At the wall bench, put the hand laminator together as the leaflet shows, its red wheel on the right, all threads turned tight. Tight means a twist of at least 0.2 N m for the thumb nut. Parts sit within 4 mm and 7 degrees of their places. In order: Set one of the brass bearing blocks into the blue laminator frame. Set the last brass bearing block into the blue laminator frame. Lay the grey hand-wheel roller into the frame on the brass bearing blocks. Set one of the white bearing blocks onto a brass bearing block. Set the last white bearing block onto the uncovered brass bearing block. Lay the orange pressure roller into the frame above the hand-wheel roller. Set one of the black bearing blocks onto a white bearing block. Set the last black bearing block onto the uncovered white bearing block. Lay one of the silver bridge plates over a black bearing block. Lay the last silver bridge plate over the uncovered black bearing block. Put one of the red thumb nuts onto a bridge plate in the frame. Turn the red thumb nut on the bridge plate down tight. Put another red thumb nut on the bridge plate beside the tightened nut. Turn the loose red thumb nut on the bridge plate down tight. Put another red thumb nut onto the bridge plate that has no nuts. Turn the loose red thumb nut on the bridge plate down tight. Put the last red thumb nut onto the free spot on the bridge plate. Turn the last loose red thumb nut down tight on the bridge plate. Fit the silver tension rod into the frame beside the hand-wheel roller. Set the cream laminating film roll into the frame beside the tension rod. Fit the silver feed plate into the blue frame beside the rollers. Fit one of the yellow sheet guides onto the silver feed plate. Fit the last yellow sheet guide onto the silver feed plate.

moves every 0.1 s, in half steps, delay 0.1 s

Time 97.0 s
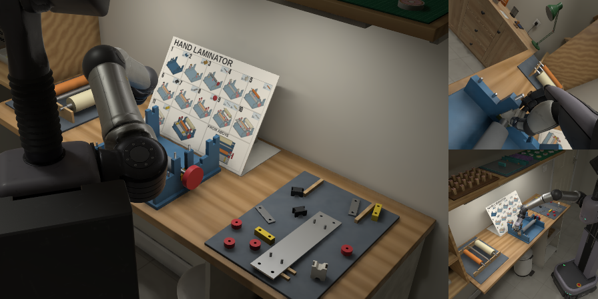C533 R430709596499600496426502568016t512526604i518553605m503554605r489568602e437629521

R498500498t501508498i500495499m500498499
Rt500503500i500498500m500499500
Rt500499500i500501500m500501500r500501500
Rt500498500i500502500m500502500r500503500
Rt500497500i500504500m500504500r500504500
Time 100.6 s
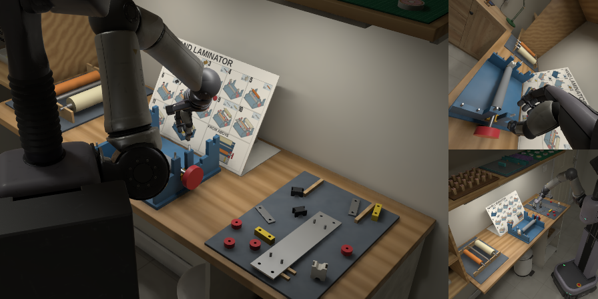C533 R480685547498600499462500593030t513518605i518560606m503561605r489561602e451591493

R612514389500530498500
R612516389498528498500e558506520
R614516387498528498500e568512525
R616516387498528498500e578514522
R614514389500530498500e593512511
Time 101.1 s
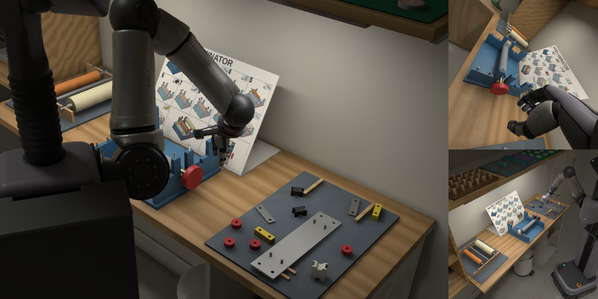C533 R502689525498600499481500598030t513518605i518560606m503561605r489561602e460592495

R614514389500530498500e599520514
R614514387500530498500e604530518
R614516387500528498500
R614516387500528496500
R614516387500528498500e612550499
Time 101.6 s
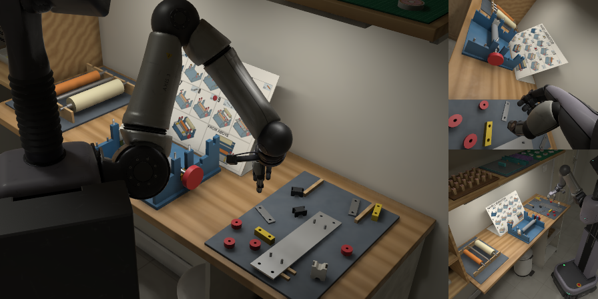C533 R525692504498600500501500600030t513518605i518560606m503561605r489561602e480596498

R614516387498528498500e610558493
R612516389498528498500e608564490
R606524395498528498500e605574488
R595536404500526498500e601576480
R574554424500520498500
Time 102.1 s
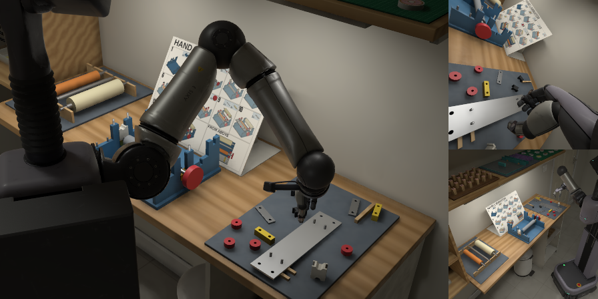C533 R547695482499600500519500598030t513518605i518560606m503561605r489561602e501606496

R550566448500514498500e571570480
R528570472e552564492
R511564487e536554499
R502544496
hold
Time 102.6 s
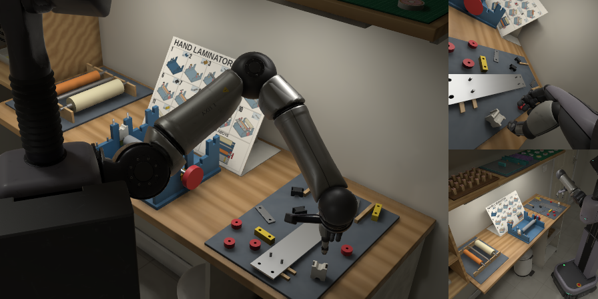C533 R558707472500600500529500596030t513518605i518560606m503561605r489561602e515620493

hold
R498502500
hold
hold
hold
hold
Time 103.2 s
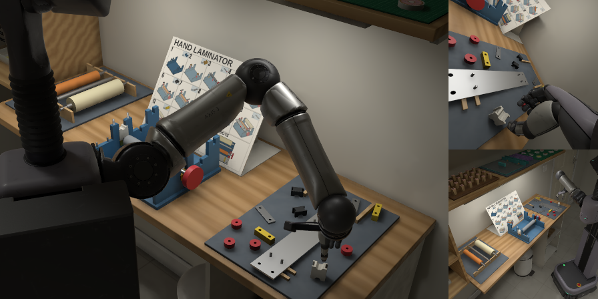C533 R558711472500600500529500596030t513518605i518560606m503561605r489561602e516622493

hold
R496498502
R496498504
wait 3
R494516502t500498500i499502500m500502500r500501500
R492534507
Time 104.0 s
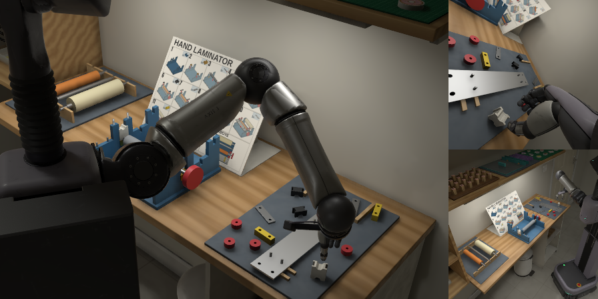C533 R558711472500600500529500596030t513518605i518560606m503561605r489561602e516622493

R492552507
R492558507
R494556504
R496548502
R496532500
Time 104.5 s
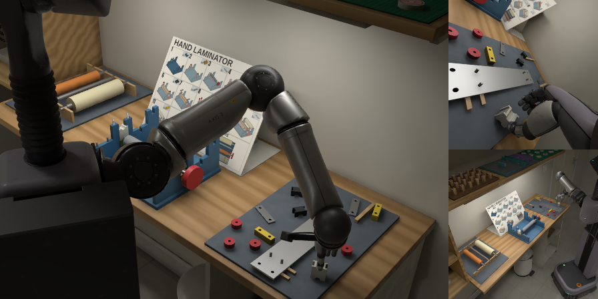C533 R557719473500600500529500596034t512516605i517562606m503562605r489562602e519626492

R498518500
hold
hold
hold
Rt500505500i500495500m500496500r500495500
Rt500506500i500494500m500490500
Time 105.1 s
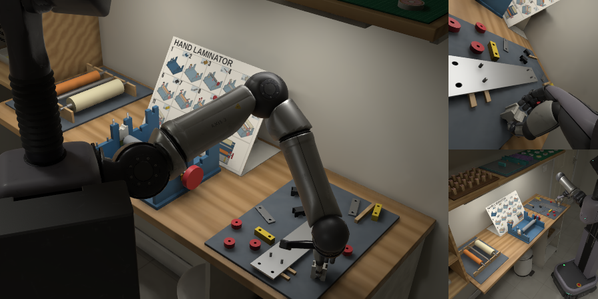C533 R557724473500600500529500596034t512516605i517562606m503562605r489562602e521628491

Ri500494500m500495500r500495500
Rt500505500i500494500m500495500r500495500
Rt500505500m500497500r500496500
Rt500505499i500496499m500498500
Rt501516495i500491497m501495498r500494500
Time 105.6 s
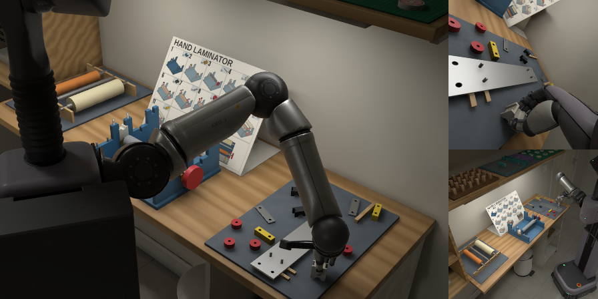C533 R557724473500600500529500596019t513523605i517554606m503555605r489555602e521628491

Rt503524490i500486494m501493497
Rt502520492i500488495
Rt502519493i499487496m500493498r500497500
Rt502518494
hold
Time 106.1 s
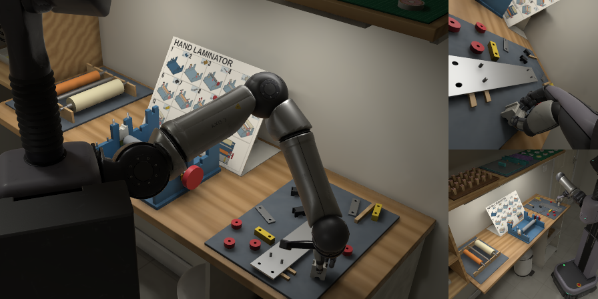C533 R557724473500600500529500596015t513527604i518553605m504554605r489549602e521628491

Rt502516495i500489497
Rt501512496i500491497m500495498
Rt501509498i500493498m500496499
R496494500t500505499i500496499m500498499
R496476500t500504499
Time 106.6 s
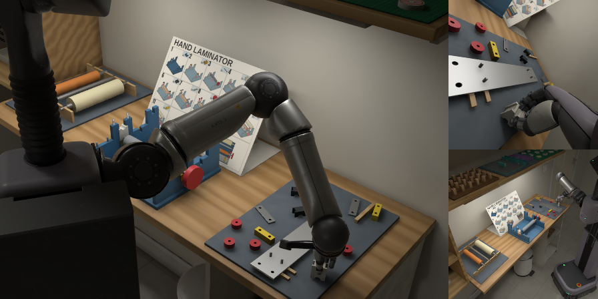C533 R557724473500600500529500596015t513525604i517553605m503553605r489547602e521628491

R492454505t500504499i500497499
R474434526498492500500t500503499i500498499
R448424552496482500500t500504499i500497499e437430537
R420428578492470501500t500507498i500496499e415420545
R401440596490462501500t501511497i500494498m500497499
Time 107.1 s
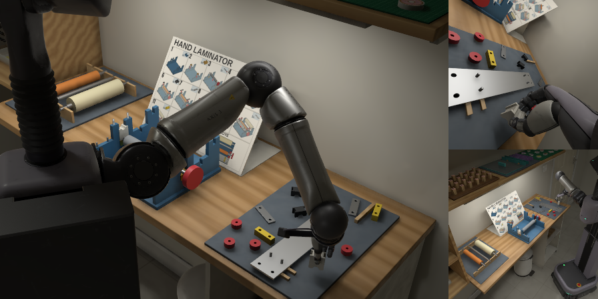C533 R554716476500600499526501597017t513524604i517553605m503553605r489547602e516622494

R390450607490458501500t501513496i500493498
R386456611490456503500m500496499
R384460611490456501500t501513497i500492498
R384460611490456501500t501513496m501495498
R384460609492456501500t501512497
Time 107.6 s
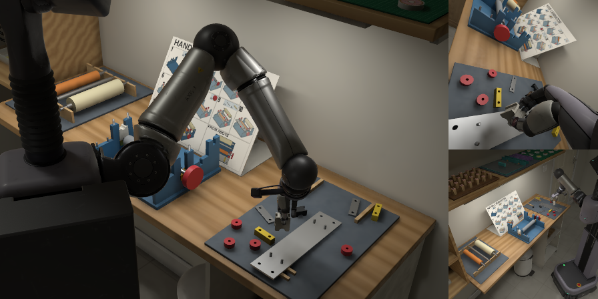C533 R535705496501600493500507600015t513525604i518553605m503553605r489547602e494608504

R384458609492456501500t501510497i499493498e361468517
R384460609492456499500t501509498i499494498m500496499e362476507
R384460609492456499500t501508498i500495498m500497499
R384460609492456497500t500507498
R384458609492456497500t500507498i500496499
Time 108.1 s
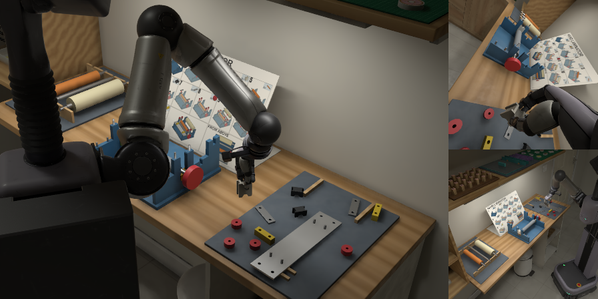C533 R513698517504599488471513595016t513525604i517553605m504553605r489547602e466602508

R384458609492456497500
R384458609492456497500t501509498i499495499
R384460609492456497500
R386462607492456495500
R391470601494458494500t500508498e449514490
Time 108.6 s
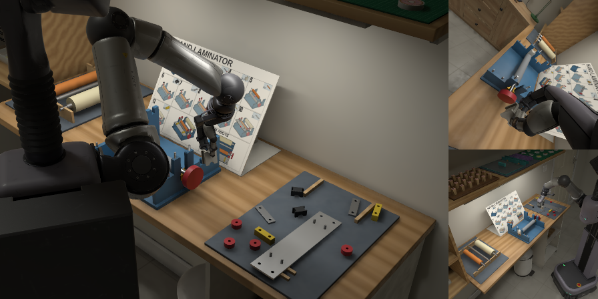C533 R491690539511598484445520581016t513525604i517553605m504553605r489547602e443604506

R401482590496464494500t500507498i500495499e471508492
R429508564498474498500t500506499i500496499e490506503
R457528537500484498500t500505499e501512512
R481530516i500497499m500498499
Rt500504499
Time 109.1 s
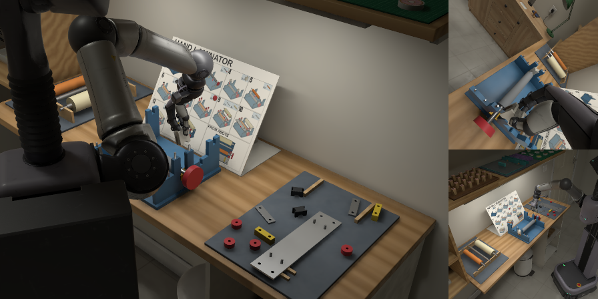C533 R475688555518597483429525566016t513524605i517553606m504553605r489547602e437606506

Ri500498499
Rt500503499
Rt500505499
Rt500508498i500496499
Rt501511497i500494499m500497499
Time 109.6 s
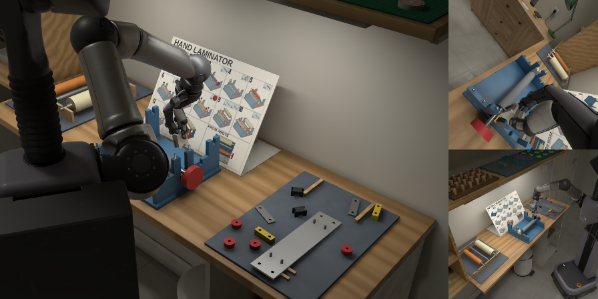C533 R474690556519597484428525565017t513524605i517553605m504553605r489547602e437607507

Rt501511497
Rt501511497m500496499
R500498496t501509498
Rt500508498i500495498
Rt500506499m500497499
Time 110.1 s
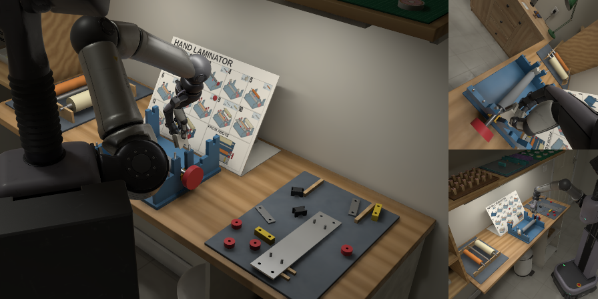C533 R474690556518597484428524565016t513525604i518553606m504553605r489547602e437607507

Rt500505499i500497499
Rt500505499
Rt500505499m500498499
hold
Rr501509499
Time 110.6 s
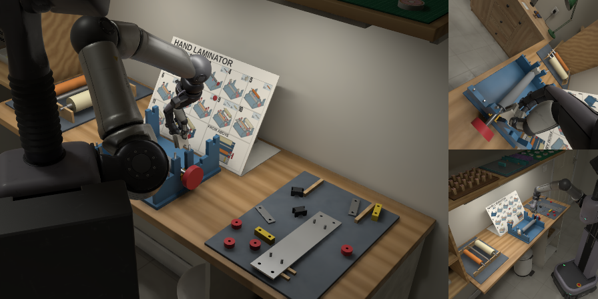C533 R474690556518597484428524565016t513524605i518553605m503553605r489547602e437607507

hold
Rr501510500
Rr500512501
Rr500512500
hold
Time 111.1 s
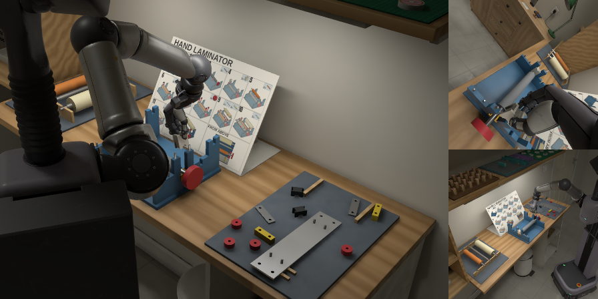C533 R474690556518597484428524565017t513524605i518553605m503553605r490559602e437607507

hold
hold
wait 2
R496508498498498500500
R496518498
R496526498
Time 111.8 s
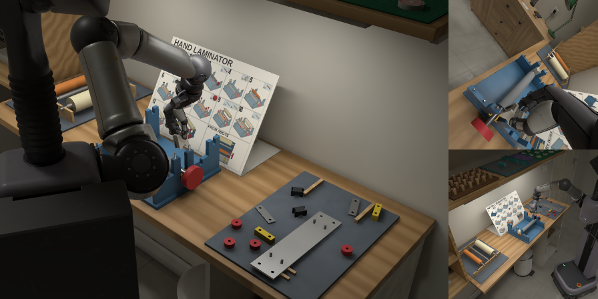C533 R474691556518597484428525565017t513524605i518553605m503553605r490568602e437607507

R498526498498498500500
R498522498
R498518498
R498514498
R500510498
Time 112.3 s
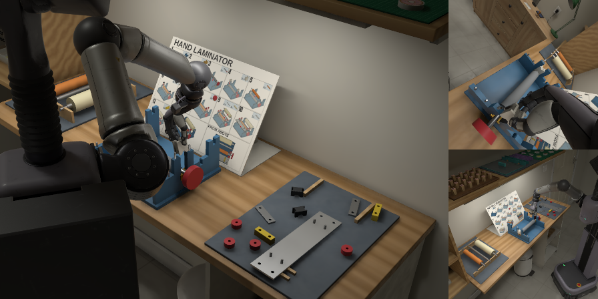C533 R474695556518597483427525563017t513524605i518553605m503553605r490568602e438609509

hold
R502502496
R504500494500500506500
R508500493501500512500
R510498495500500520500
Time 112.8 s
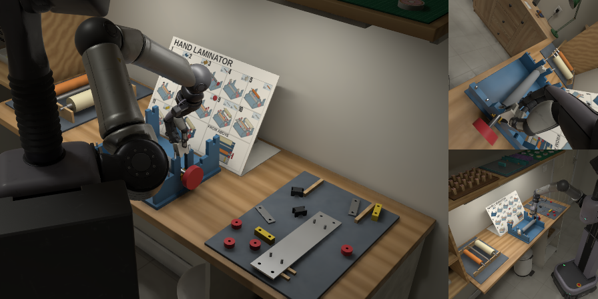C533 R474697556518597483427525563017t513524605i518553605m503553605r490568602e438610510

R512498497498502526500
R510500497500502528500
R510500497502502526500
R506500500504502520500
R504498500505502512500
